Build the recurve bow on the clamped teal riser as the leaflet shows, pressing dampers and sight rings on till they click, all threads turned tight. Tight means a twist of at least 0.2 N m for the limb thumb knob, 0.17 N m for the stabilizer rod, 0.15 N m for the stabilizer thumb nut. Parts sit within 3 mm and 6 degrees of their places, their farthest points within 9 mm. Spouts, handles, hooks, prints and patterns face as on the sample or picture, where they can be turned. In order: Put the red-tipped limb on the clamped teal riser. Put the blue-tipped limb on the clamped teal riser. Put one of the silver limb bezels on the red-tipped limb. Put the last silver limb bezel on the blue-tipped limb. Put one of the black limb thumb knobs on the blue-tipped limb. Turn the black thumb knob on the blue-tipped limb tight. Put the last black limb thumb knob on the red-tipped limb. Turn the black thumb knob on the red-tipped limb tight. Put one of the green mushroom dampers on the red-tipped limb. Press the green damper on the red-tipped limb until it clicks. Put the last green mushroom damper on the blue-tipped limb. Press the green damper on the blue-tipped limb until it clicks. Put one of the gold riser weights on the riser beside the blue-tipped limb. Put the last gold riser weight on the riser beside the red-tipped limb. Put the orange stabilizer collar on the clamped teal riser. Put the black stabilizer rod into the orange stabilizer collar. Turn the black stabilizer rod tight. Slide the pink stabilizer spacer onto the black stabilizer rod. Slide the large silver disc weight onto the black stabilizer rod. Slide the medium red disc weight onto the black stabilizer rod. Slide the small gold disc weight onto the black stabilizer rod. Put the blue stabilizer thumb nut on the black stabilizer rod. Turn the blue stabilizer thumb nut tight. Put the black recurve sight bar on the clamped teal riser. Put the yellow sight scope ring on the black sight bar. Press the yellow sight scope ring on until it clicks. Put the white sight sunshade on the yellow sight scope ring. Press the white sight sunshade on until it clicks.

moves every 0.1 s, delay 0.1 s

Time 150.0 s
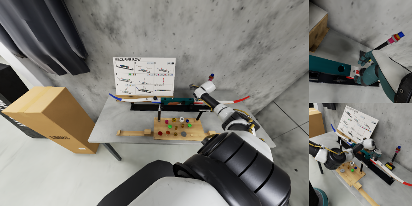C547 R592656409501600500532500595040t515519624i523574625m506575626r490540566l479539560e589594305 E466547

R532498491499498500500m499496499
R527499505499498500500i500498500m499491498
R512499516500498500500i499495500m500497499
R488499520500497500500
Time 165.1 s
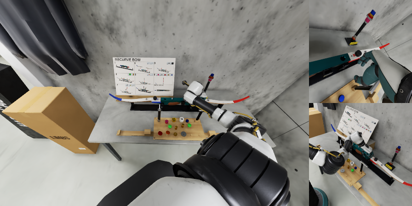C547 R579648391502600501581498559039t515520624i524574625m506574625r490540566l478539560e590596301 E466547

R464519462499498500500
R466520462499497500500
R468522461500497500500
R474523460500497500500
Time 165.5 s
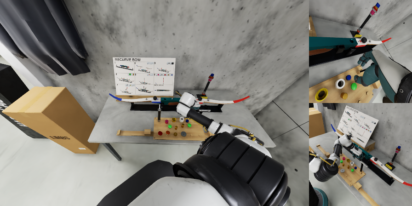C547 R564658373503600501578497562039t515520624i524574625m506574625r490540566l478539560e587609288 E466547

R489524462499496501500
R505524467499495501500
R520520480499496502500
R526515492499497502500
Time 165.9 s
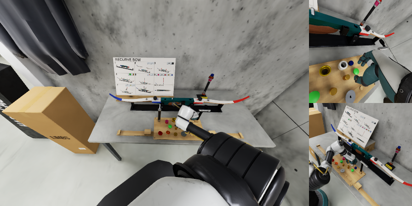C547 R563667361502600501575498566039t515520624i524574625m506574625r490540566l478539560e589611279 E466547

R519511500
R507510501
hold
R498501500
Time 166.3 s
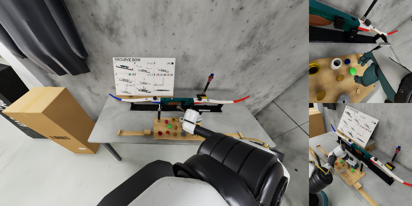C547 R569672360500600500574500568039t515520624i524574625m506574625r490540566l478539560e595604277 E466547

hold
hold
hold
hold
hold
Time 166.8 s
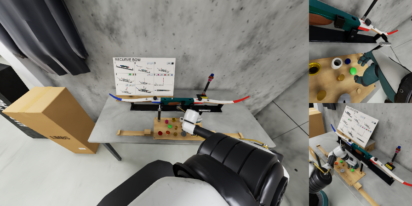C547 R569672360500600500574500568039t515520624i524574625m506574625r490540566l478539560e595604278 E466547

R498498501
hold
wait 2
R499502500
R499507501
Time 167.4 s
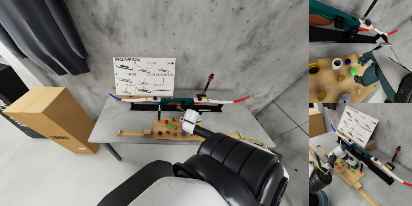C547 R569672360500600500574500568039t515520624i524574625m506574625r490540566l478539560e595604278 E466547

R499513501
R498517500
R499518500
R499516500
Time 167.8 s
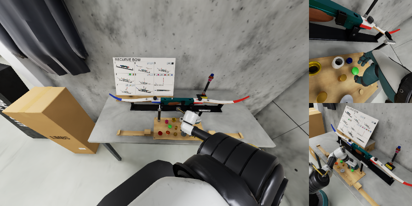C547 R569677361500600500574500568039t515520624i524574625m506574625r490540566l478539560e591610275 E466547

R499512500
R499508500
R499504500
hold
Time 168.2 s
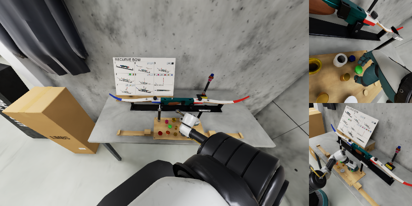C547 R569683361500600500574500568039t515520624i524574625m506574625r490540566l478539560e586614273 E466547

hold
Rt500506500i500495500m500494500
Rt501501500i500500501m500499500
Rt501506499i500498500m500498499r500500499l500500499
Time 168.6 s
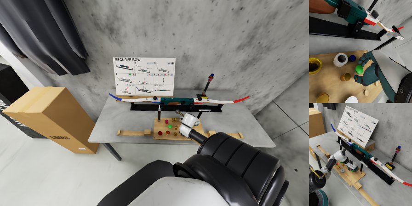C547 R569683361500600500574500568034t515523624i524572625m506571625r490540566l478539560e586615273 E466547

Rt500504500i500495500m500495500r499500500l501500500
Rm500496501r500500501
Rt500502501i500495500m500496501r500500501
Rt500499500i500499500m500499500
Rt500504499i500499500m500498499r500500499l500500499
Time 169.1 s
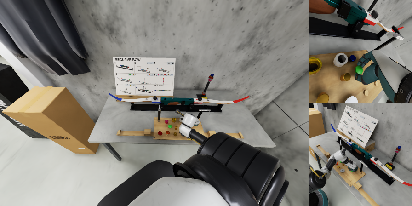C547 R569683361500600500574500568026t515526625i524566625m506567626r490540566l479539560e586615273 E466547

Rt501509498i499497499m500496498r500500497l500500497
Rt501511498i499496499m500495498
R499498500r500500497l501500497
R499494500t500510498i500494499m500493498r500500497
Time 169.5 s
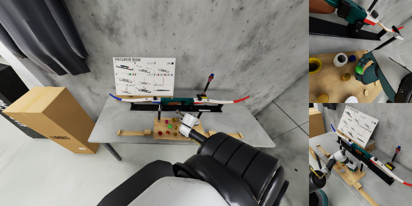C547 R569683361500600500574500568024t516528624i523566625m506567625r490540563l479539557e586615273 E466547

R498487500r500500497l500500498
R497476500r500500497l500500498
R494466501t501511497i499496499r500500497l500500498
R489457504500500498500
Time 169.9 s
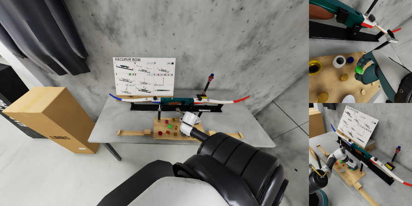C547 R569677361500600500574500568024t515527624i524565625m506566625r490540560l479539554e589611274 E466547

R484452509r500501498l500501498
R487452519499499497500
R496457529499499496500
R512468536499499497500r499501499l500501499
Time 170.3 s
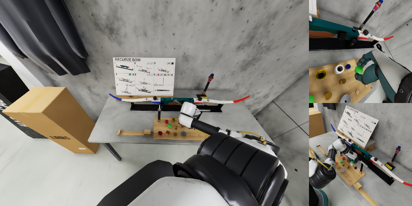C547 R565658366504600500573497568023t515527624i524565625m506566625r491541557l479540552e595602284 E466547

R524478540499498498500
R534487539
R539491537500498499500r500501499
R541494533500497500500
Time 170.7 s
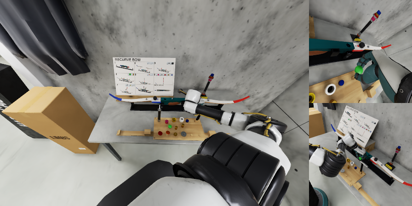C547 R578651383506600499571497570024t515527624i524565625m506566625r490542556l478541551e599583299 E466547

R543494532500496500500
R545494530501496501500
R546494528501495501500
R546494528501494501500
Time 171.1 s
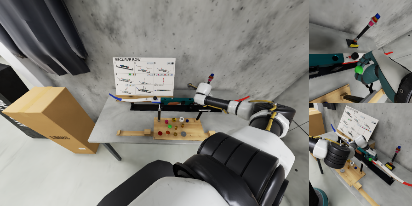C547 R596649397505600499567498574023t515527624i524565625m506566625r490542556l478541551e600575303 E466547

R545495527501493502500
R539498523502494502500
R532501519502494502500
R519506511
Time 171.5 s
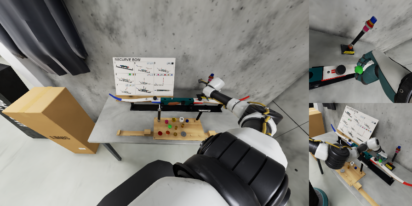C547 R612648406502600500561498579023t515527624i524565625m506566625r490542556l478541551e595582305 E466547

R507508504501498500500
R500506500
hold
hold
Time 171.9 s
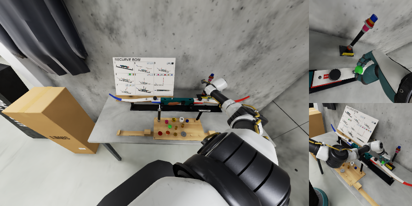C547 R616651409501600501559498581023t515527624i524565625m506566625r490542556l478541551e590588307 E466547

hold
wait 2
R498497497
R498497496
hold
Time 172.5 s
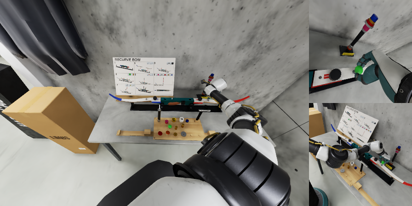C547 R616651409501600501559498581023t515527624i524565625m506566625r490542556l478541551e590589307 E466547

hold
hold
R499501498
R499504498
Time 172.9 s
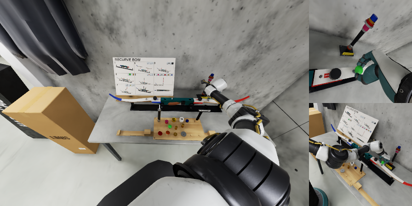C547 R616651408501600502559498581023t515527624i524565625m506566625r490542556l478541551e591588307 E466547

R498505498
R499504499
R499504498
R499504498
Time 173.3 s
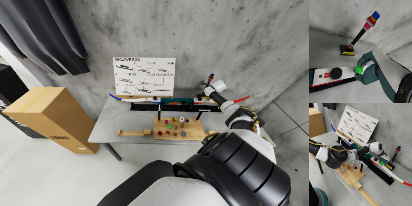C547 R616654409501600501559498581023t515527624i524565625m506566625r490542556l478541551e588591308 E466547

R499502498
hold
hold
Rt500514496i499494498m499492497
R499499498t501515496r500500501
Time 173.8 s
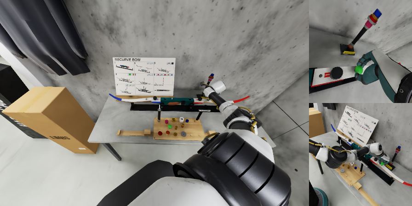C547 R616655409501600502559498581023t515527624i524565625m506566625r490542556l478541551e587592308 E466547

Rt500505499i500498499m500497499r500500501
Rt500498500i500501500m501501500r500500499
Rt500496500i500503500m501503500r500500499
Rt500495500i500505500m500505500
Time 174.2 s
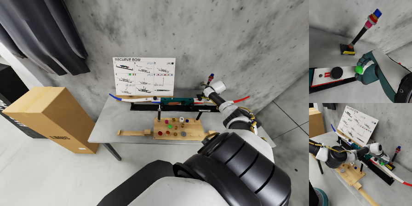C547 R616655409501600502559498581025t515527624i524566625m506567625r490542557l478541551e587592308 E466547

Rt500495500i500506500m500505500r500499504l500500503
Rt500498500i500504500l500499503
Rm500501500r500499507l501498506
R499496498r500499505
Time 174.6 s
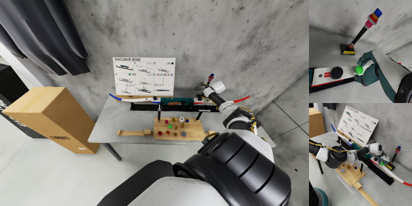C547 R616655408501600501559498581036t515521624i524572625m506572625r490541559l478541553e587592308 E466547

R499492498r500499505l500500503
R499487498r500500502l500500502
R499484497r500500502
R499484497
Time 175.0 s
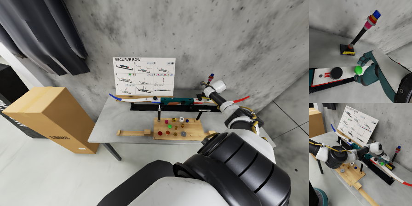C547 R616653408501600502559498581036t515522624i524572625m506572625r490540565l478540558e589590307 E466547

Rl500500501
R499495498
hold
Rt500505500i500495500m500494500
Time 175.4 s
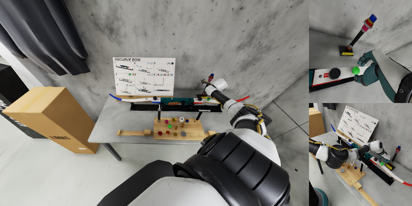C547 R616650408501600501559498581036t515522624i524572625m506572625r490540566l478539560e592587307 E466547

Rt500511500i500489500m500488500
Rt500511500i500489500m500488500
Rt500509500m500494500
Rt500503500i500495500m500496500
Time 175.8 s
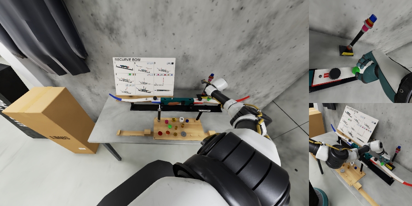C547 R616650408501600501559498581014t515532624i524562625m506561626r490540566l478539560e592587307 E466547

Ri500499500m500499500
Rt501509497i499495498m499493497r500500499l501500499
Rt500502500i500499500m500499500r499500500l501500500
Rt501508497i499496499m500495498r500500499l500500499
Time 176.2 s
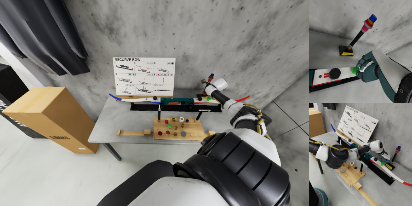C547 R616650408501600501559498581003t516538623i523557624m506556624r490540566l479539559e592587307 E466547

R499502498t502516493i499492497m500492496r500500497l500500497
R499507498t499497502i500501501m500502501r500500501l500500501
R499512499r500500501
R499514499t499492503l500500502
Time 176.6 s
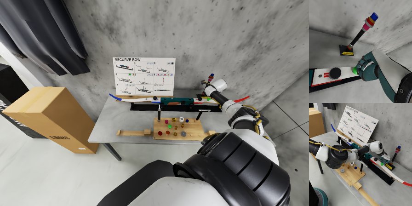C547 R616651409501600502559498581000t516543622i523556625m506554624r490540565l479539559e590589307 E466547

R500519498t499493502m500503501
R500523498t500492502m500503501
R500524497t500490503m500504502
R500524497t500490503m500502501
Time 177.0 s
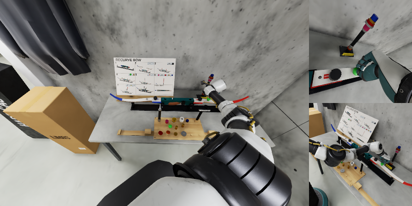C547 R617652412502600503558496581002t515541623i523558626m506558625r490540566l479539560e588592312 E466547

Rt500488503
Rt500487503
Rt500487504m500499500
R500521496t500487504
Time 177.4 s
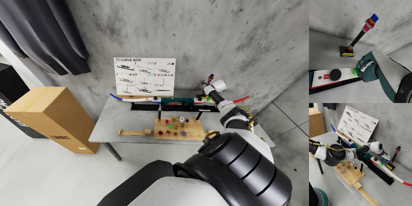C547 R617652412502600503558497581004t515539622i523558626m506558626r490540566l479539560e587592313 E466547

R499516495t501486504
R499510494
R498502494t501484505
R497498494
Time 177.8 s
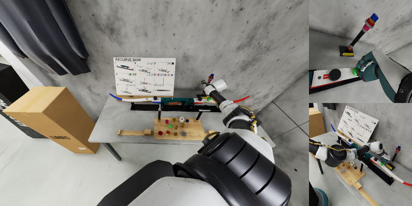C547 R617652410501600502559497581003t516540623i523558626m506558626r490540566l479539560e588591310 E466547

R496496494t499483504
R496494496t499489499i500512500m500512500
Rt499494497i500515500m500518499
Rt500498497m500513499
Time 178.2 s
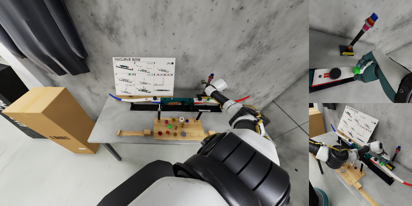C547 R615651408501600502559498581033t515520626i523567626m506569625r490540566l479539560e591588307 E466547

R499497498m500505500
Rm500499500
hold
R499500498
R499504498
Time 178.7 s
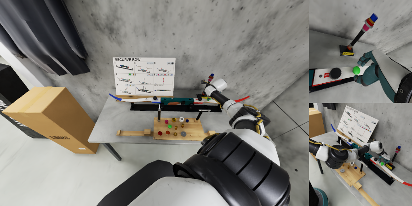C547 R615651408501600501559498581038t515520624i523573626m506573625r490540566l479539560e591588307 E466547

R499508498
R499509499
R499506499
hold
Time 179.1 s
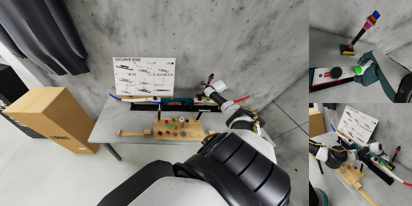C547 R616654408501600501559498581038t515520624i523573626m506573625r490540566l479539560e589591307 E466547

R499499498
hold
Rt500510500i500494500m500495500
hold
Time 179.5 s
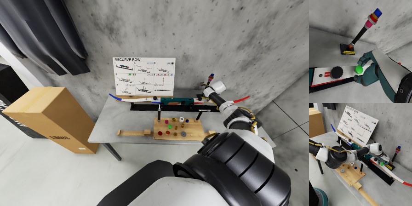C547 R616655408501600501559498581038t515520624i523573626m506573625r490540566l479539560e588592308 E466547

Rt500504500i500494500m500495500
Rt500499500i500499500m500495500
Rt500501500i500498500m500499500
Rt500507499i500496499m500498499r500500499l500500499
Rt500509498i500495499m500497499r500500497l501500497
Rm500497499
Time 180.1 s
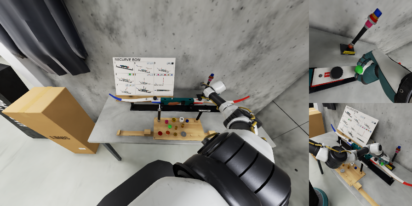C547 R616655408501600502559498581025t515527625i524567626m506568625r490540566l478539559e587592308 E466547

Rt500508498i499494499m500495499r500500497l501501497
Rr500500497
Rm500495498r500500497l500500498
Rt501509498i499494498r500500497l500500498
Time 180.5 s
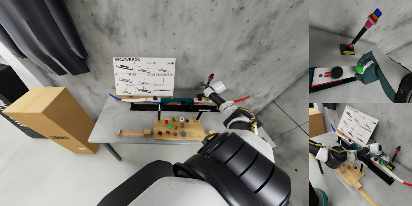C547 R616655408501600502559498581024t515528624i524566626m506567625r490540560l479540554e587592308 E466547

Rl500500498
Rr500501497l500501498
R499496498l500501498
Rt501510498l500501498
Rr500501499
Rt501511497l500501499
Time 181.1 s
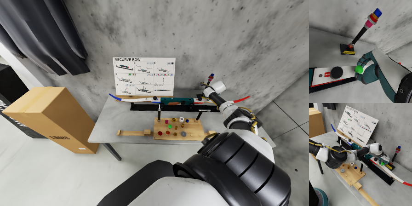C547 R616655408501600501559498581024t515528625i524566626m506567625r490541557l478541551e588592307 E466547

Rr499501499
R499496498t501512497i499493498m500495498r499501499
Rr500502499
Rt500506498i500497499m500497499r500501500
Rt500499500i500501500m499500500r500499501
Rt500498500i500502500m500502500
Rt500496500i500504500m500504500r500499500
Rt500495500i500505500m501506500r500500502l500499501
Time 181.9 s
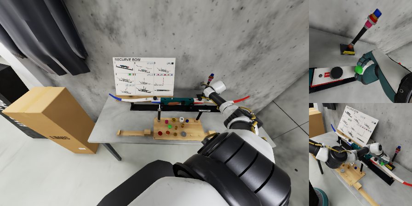C547 R616655408501600502559498581028t515526625i524568626m506568625r490542557l478542551e588592307 E466547

Rm500503500r500499504l501498505
Rl500499503
R498498498r500499506l501498503
R498495498l501498503
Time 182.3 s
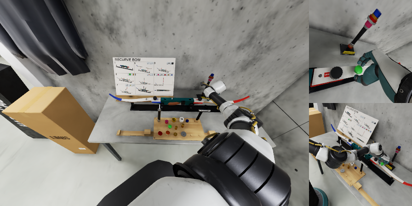C547 R616655408501600502559498581036t515522624i524572626m506572625r490540561l478540555e588592308 E466547

R499490498r500500504
R497484498500498500500t500497500i500502500m500502500
R492478498500495500500l500500502
R484480499499490500500t500498500m500502500r500500501
